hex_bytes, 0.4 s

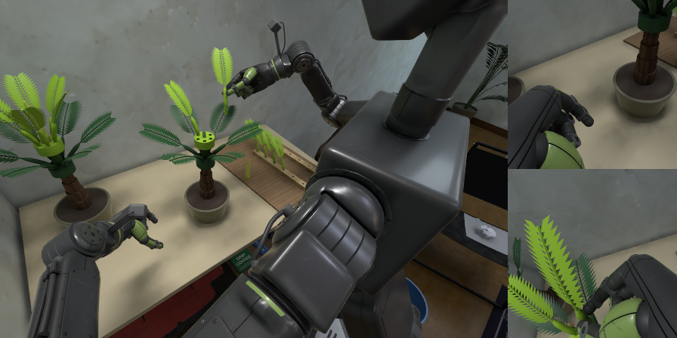R -48 302 670, -69 38 -62, -49 38 78, 0, tips 15 35 124, 16 56 125, 7 45 63, -10 42 56, -22 42 51. L -196 537 352, 45 87 22, 42 1 -91, 40, tips 15 -9 124, 15 -85 125, 7 -43 74, -10 -40 66, -21 -39 59. Base. Camera 745, 6 66 75, 100 -9 0

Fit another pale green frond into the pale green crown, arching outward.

90E887B2672285C84FFF28008008008008008008008008008008008008008008007EF8077FC800800800943800800800800800800800800800800800800800800800800800800
